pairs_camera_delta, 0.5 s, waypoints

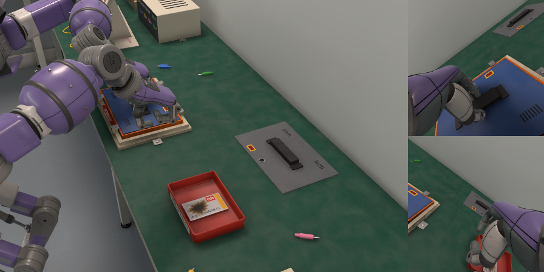R -103 -21 1051, 2 79 61, 92 -26 30, 12, tips 18 28 106, 17 66 108, 7 43 74, -10 40 66. L -187 -106 1336, 5 80 59, -93 24 -26, 23, tips 15 -25 124, 22 -63 126, 4 -63 125, -12 -62 122. Base. Camera 768, -2 -80 -61

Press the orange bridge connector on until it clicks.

R: position x=+0 y=+0 z=+0 grip=+1 thumb thumb_x=+0 thumb_y=+1 thumb_z=+0 index index_x=+1 index_y=+0 index_z=+0 middle middle_x=+0 middle_y=+0 middle_z=+0 ring ring_x=+0 ring_y=+0 ring_z=+0 | L: position x=+0 y=-2 z=-2 rotation rx=+0.0 ry=+0.1 rz=+0.0 grip=+21 thumb thumb_x=+0 thumb_y=+11 thumb_z=+0 index index_x=+0 index_y=-15 index_z=-1 middle middle_x=+0 middle_y=-14 middle_z=+0 ring ring_x=+0 ring_y=-15 ring_z=+0 | base forward=+0 left=+0 turn_left=+0.0
